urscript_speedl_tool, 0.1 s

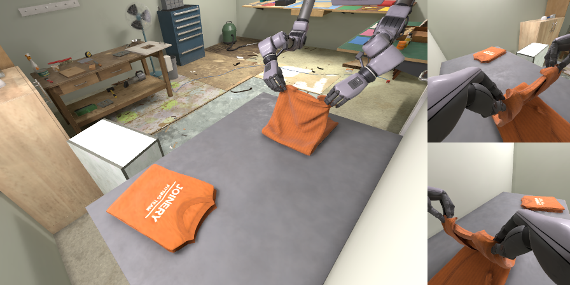R 290 475 940, 52 79 -32, -52 0 -85, 1, tips 15 37 126, 21 53 126, 5 53 127, -11 48 122, -28 48 109. L 439 473 791, -24 88 41, 86 0 51, 1, tips 15 -38 125, 21 -54 127, 5 -54 127, -11 -48 122, -28 -48 110. Base. Camera 696, -6 64 77, 100 10 0

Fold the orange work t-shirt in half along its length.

speedl(in_tool([-0.029, -0.054, 0.070, 0.00, -0.12, 0.00]), a=5) # right
rq_move(255) # right
set_thumb([0.000, 0.000, 0.000]) # right
set_index([0.000, 0.000, 0.000]) # right
set_middle([0.000, 0.000, 0.000]) # right
set_ring([0.000, 0.000, 0.000]) # right
set_little([0.000, 0.000, 0.000]) # right
speedl(in_tool([-0.028, 0.053, 0.072, 0.00, -0.05, -0.01]), a=5) # left
rq_move(255) # left
set_thumb([0.000, 0.000, 0.000]) # left
set_index([0.000, 0.000, 0.000]) # left
set_middle([0.000, 0.000, 0.000]) # left
set_ring([0.000, 0.000, 0.000]) # left
set_little([0.000, 0.000, 0.000]) # left
set_base([0.000, 0.000, 0.00])
